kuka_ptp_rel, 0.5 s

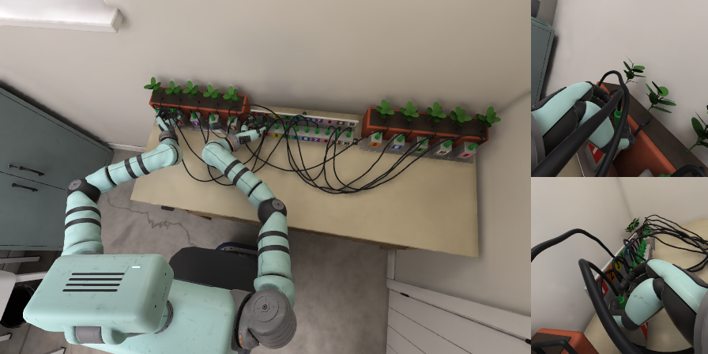R joints 68 5 -51 60 106 129 -61, 668 -68 75, 93 -11 -34, -9 -99 8, 9, tips 14 24 90, 15 55 91, 5 36 62. L joints 61 53 -64 98 143 92 -32, 670 254 84, 93 -25 -27, -27 -96 -2, 10, tips 14 -24 91, 15 -56 91, 5 -36 62. Torso joints 216. Base. Camera 229 -266 940, 25 15 -96, 17 -98 -10

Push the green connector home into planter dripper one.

R: GRIP(9.4)
R: SET_index({index_x -0.8, index_y 0.3, index_z 1.1})
L: GRIP(2.5)
L: SET_thumb({thumb_x -0.1, thumb_y -4.7, thumb_z 0.1})
L: SET_index({index_x -0.1, index_y 7.3, index_z 0.2})
